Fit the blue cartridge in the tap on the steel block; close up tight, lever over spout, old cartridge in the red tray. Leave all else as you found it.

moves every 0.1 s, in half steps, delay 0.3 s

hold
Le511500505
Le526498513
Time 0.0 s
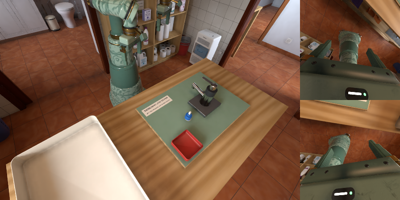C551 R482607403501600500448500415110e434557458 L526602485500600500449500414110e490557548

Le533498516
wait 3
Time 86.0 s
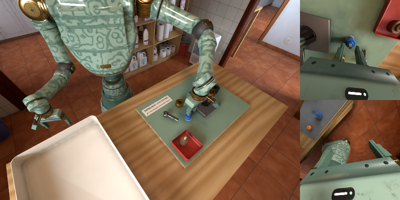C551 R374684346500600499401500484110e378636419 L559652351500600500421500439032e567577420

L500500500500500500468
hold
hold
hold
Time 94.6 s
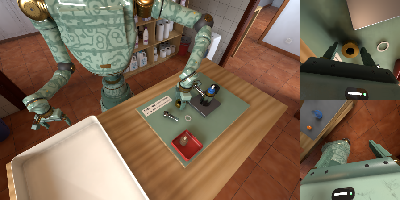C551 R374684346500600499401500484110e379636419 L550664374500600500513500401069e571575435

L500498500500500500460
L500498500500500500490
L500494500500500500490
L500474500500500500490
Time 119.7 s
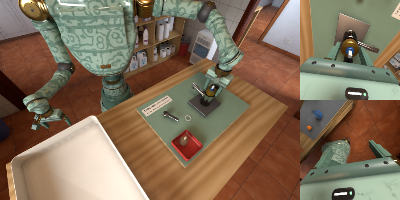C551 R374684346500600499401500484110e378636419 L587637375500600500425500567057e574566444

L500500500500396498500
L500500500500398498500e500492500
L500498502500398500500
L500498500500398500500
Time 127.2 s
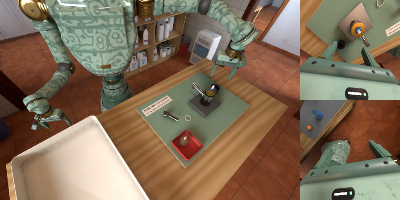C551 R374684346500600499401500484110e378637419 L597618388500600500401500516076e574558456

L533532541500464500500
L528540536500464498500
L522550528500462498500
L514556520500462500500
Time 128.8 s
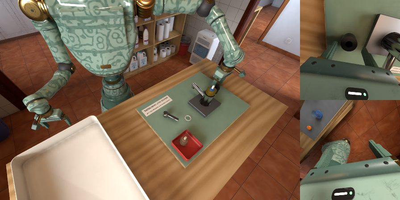C551 R374684346500600499401500484110e378637419 L609652403500600501419500441076e574562455

L506542501498498500500
L504546501
L502540500
L500522502
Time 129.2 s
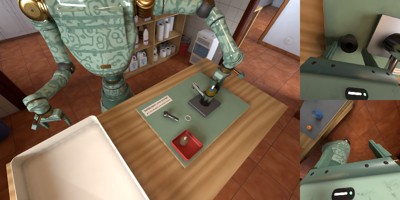C551 R374684346500600499401500484110e378637419 L610657403500600500420500441076e574564453

L500506502500500500500
hold
L500498500500500500460
L500500500500500500460
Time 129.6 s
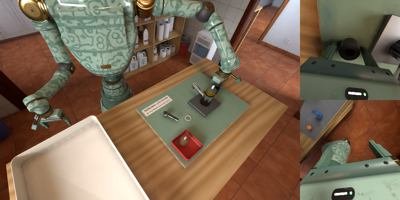C551 R374684346500600499401500484110e378637419 L610663403500600500420500440076e574567450

L498500500500500500460
L500500500500500500490
L500500500500500500490
L500500500500500500490
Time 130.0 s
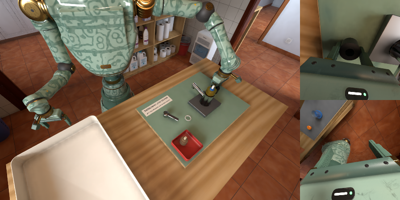C551 R374684346500600499401500484110e378637419 L610663403500600500420500440055e574567450

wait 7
L500502500
hold
hold
L500478500
L500452500
L500428502
L500412500
L500404500
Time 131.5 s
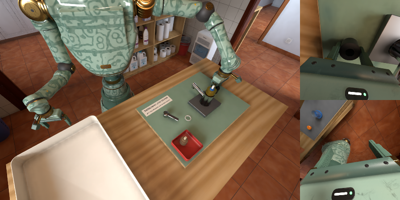C551 R374684346500600499401500484110e378637419 L610660403500600500420500440055e574565452

L500404500
L495404495e497484528
L487408484
L473420467
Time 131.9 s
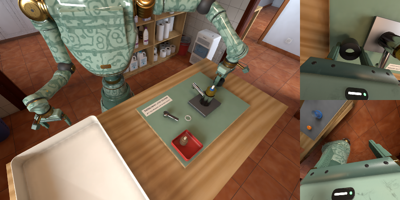C551 R374684346500600499401500484110e378637419 L610640403500600500420500440055e573557460

L459436451
L446460435
L440480427
L438494425500500500500
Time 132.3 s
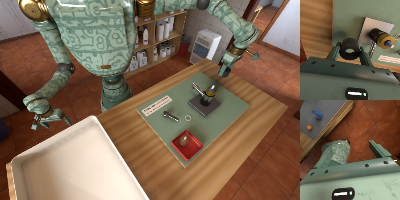C551 R374684346500600499401500484110e378637419 L606622398500600500420500440055e573556461

L441502430
L454522445
L470544464
L483548484
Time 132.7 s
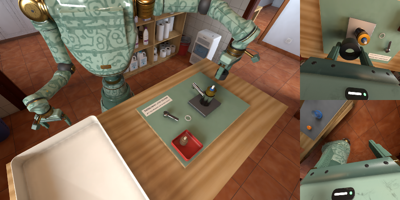C551 R374684346500600499401500484110e378637419 L593618382500600500420500440055e574561450

L495538497
L500520502
hold
hold
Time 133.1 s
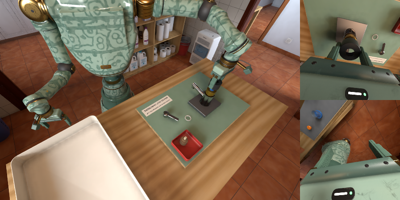C551 R374684346500600499401500484110e378637419 L587627375500600500420500440055e574564446

L500498500
L500500500e500492498
L500504500
L500508500
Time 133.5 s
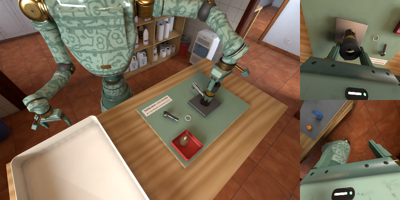C551 R374684346500600499401500484110e378637419 L587628375500600500420500440055e574564446

L500514502
L500514500
L500508500
hold
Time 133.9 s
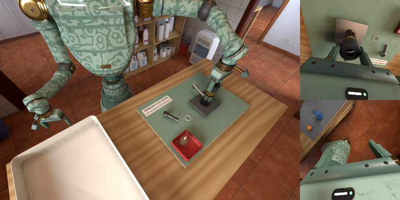C551 R374684346500600499401500484110e378636419 L587630375500600500420500440055e574563445

hold
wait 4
L500496502
hold
hold
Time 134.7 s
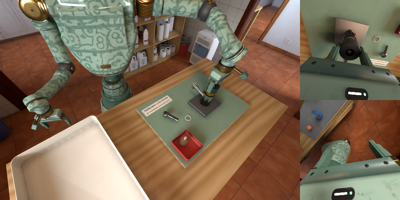C551 R374684346500600499401500484110e378636419 L588631375500600500420500440055e574564445

hold
L498514500
L500528500
L500528500
L500524502
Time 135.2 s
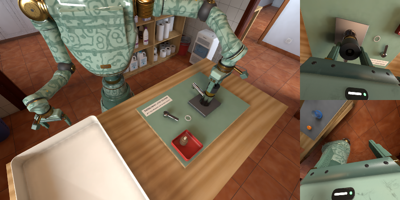C551 R374684346500600499401500484110e378636419 L588631375500600500420500440055e574564445

L500522502
L500522502
L500524500
L500530500
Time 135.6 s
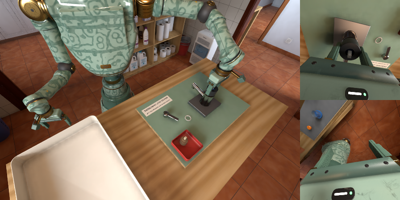C551 R374684346500600499401500484110e378636419 L587638375500600500420500440055e574566444

L500530500502500500500
L500530502
hold
hold
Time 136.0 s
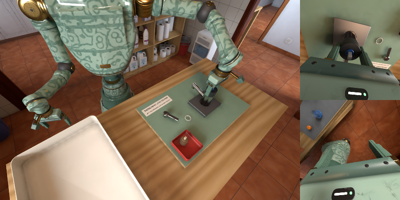C551 R374684347501600499401500484110e379636419 L587638375500600499420500440055e574566444

L505504497500500500500
hold
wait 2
L500500498500500500500
hold
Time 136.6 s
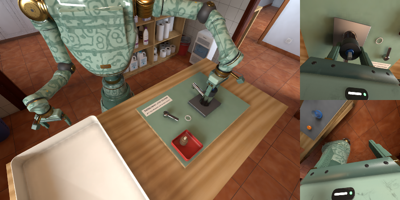C551 R374684347500600499401500484110e378636419 L588638375500600500420500440055e574566444

hold
hold
L500500500
hold
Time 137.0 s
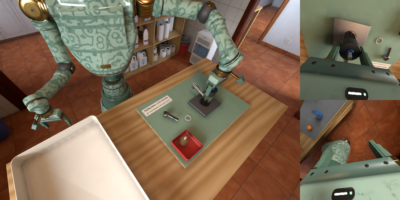C551 R374684346500600499401500484110e378636419 L588638375500600500420500440055e574566444

hold
hold
L500500500500500500510
L500500500500500500507
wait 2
L500498500500500500507
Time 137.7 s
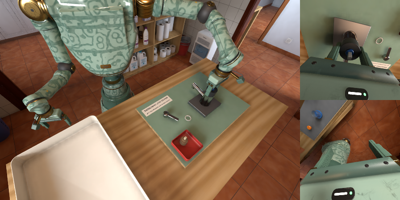C551 R374684346500600499401500484110e378636419 L588638375500600500420500440065e574566444

L500496500
L498492500
L498470501
L500442502
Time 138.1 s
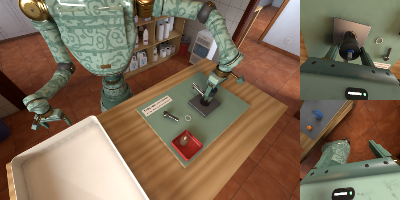C551 R374684346500600499401500484110e378636419 L588638375500600500420500440069e574566444

L500430502500508500500
L496432499500518500500
L487448495500526500500
L479464493502534500500
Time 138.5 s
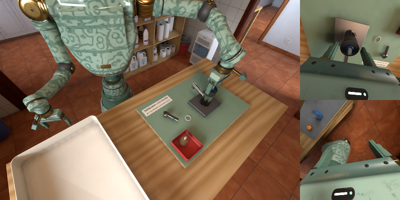C551 R374684346500600499401500484110e378636419 L587629375500600500420500440069e574563446

L469480490502536500500
L464492487500536500487
L462498486500536500500
L462500488500536500500
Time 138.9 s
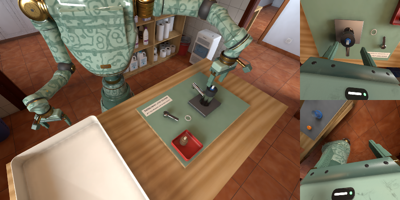C551 R374684346500600499401500484110e378636419 L584619374500600500409500460069e574562445

L462500488500538500500
L462498488500538500500
L460498486500536500500
L460500486500534500500
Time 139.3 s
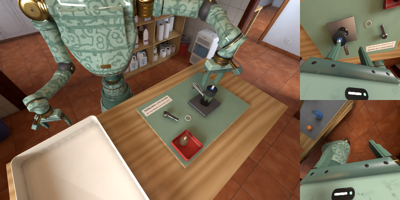C551 R374684346500600499401500484110e378636419 L575619371500600500401500487056e574563443

L462500488500536500500
L462500488500536502500
L462500488500536502500
L462500488500536500500
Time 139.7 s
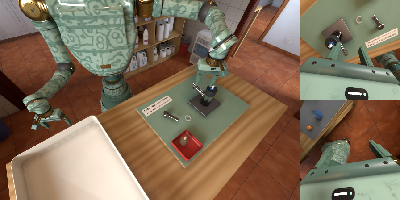C551 R374684346500600499401500484110e378636419 L567618368501600500401501515056e574564439

L462500488500536500500
L462498486500536500500
L462498486500536500500
L462498488500536500500
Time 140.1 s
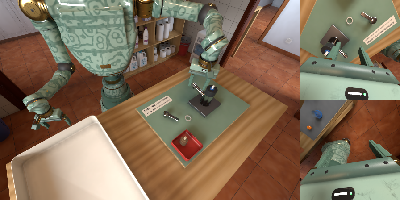C551 R374684346500600499401500484110e378636419 L558619365500600500409500542056e573566435

L462500488500536500500
L462500488500536500500
L462502488500536500500
L462506486500538502500
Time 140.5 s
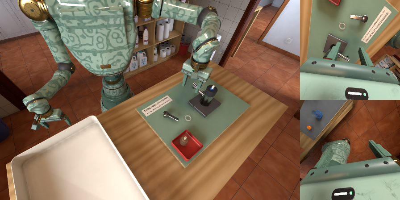C551 R374684346500600499401500484110e378636419 L550618362501600500425500566056e572568430

L462510486500538502500
L464512489500536500500
L466514489500536500500
L467518490500536500500e489512477
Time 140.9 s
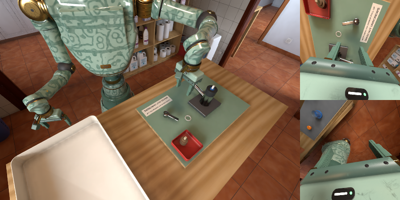C551 R374684346500600499401500484110e378636419 L541620359500600500447500585056e570571425

L469524490500536500500e490512481
L473528491500536500500
L479532495500536500500
L481534495500536500500
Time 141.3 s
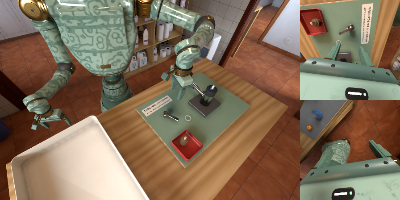C551 R374684346500600499401500484110e378636419 L535623357500600500469500595056e568573421

L484536496500536502500
L488536497500536502500
L492536498498536500500
L494538499498536500500
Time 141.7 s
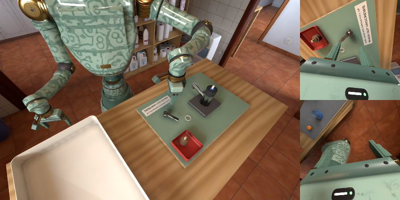C551 R374684346500600499401500484110e379636419 L529631355500600500500500600056e565579417

L498540500500536500500
L500540500500534500500
L500544502500532500500
L498550501500526500500
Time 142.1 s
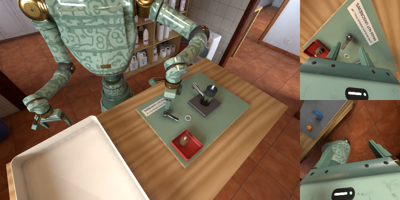C551 R374684346500600499401500484110e379636419 L528638355500600500525500597056e564583417

L500552502498514500500
L500548500498504500500
L500528502
L500508502
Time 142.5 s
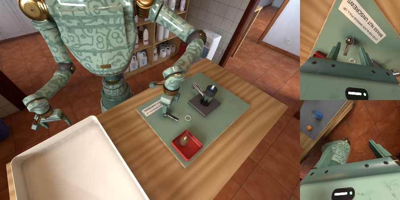C551 R374684346500600499401500484110e378636419 L528650355500600500548500588056e561590418

L500500500500500500500
hold
L500500500
L502516500
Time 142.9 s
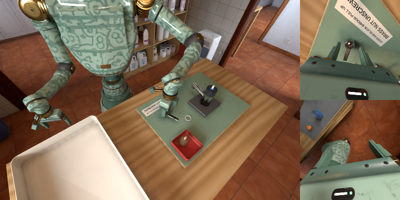C551 R374684346500600499401500484110e379636419 L528656355500600500549500587056e561591418

L502534500
L502540500
L502534499
L502520500
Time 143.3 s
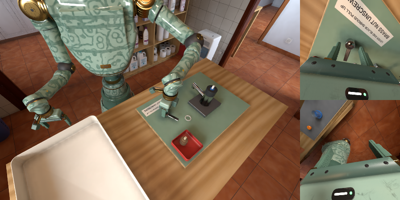C551 R374684346500600499401500484110e379636419 L528658355500600500549500587056e560593418

hold
hold
L500498500500500500460
L500498500500500500460
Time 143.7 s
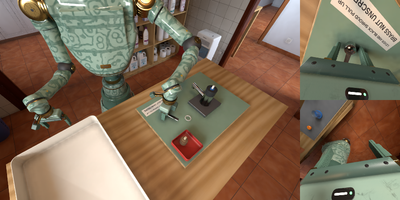C551 R374684346500600499401500484110e379636419 L528664355500600500549500587056e559595418

L500500500500500500460
L500500500500500500490
L500496500500500500490
L500476500500500500490
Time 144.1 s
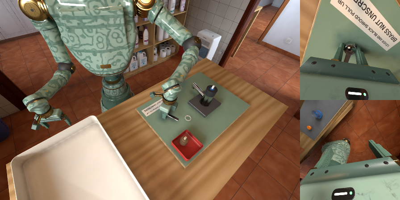C551 R374684346500600499401500484110e379636419 L528664355500600500549500587033e559595418

L500450500
L500434502500492500500
L500432502500484500500
L500444500500476500500
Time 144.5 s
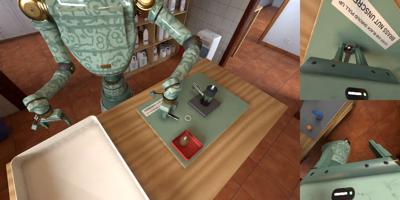C551 R374684346500600499401500484110e379636419 L529661354500600500549500587033e559594418

L500456500502468500500
L500462500502464500500
L500462500500464500500
L500462500500464500500
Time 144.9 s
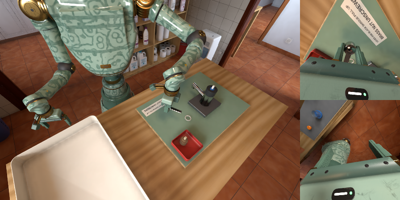C551 R374684346500600499401500484110e379636419 L528646355500600500532500595033e563587418

L500462500500464500500
L500464500500464500500
L501464502500464500500
L503464503500464500500
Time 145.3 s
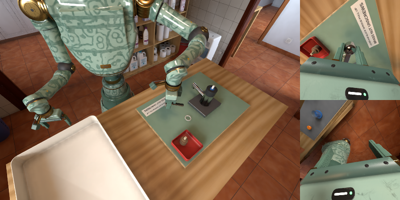C551 R374684346500600499401500484110e379636419 L528638354500600500505500600033e564582417

L506462501500464500500
L510464502500464500500
L513466505500464500500
L517468508502464500500
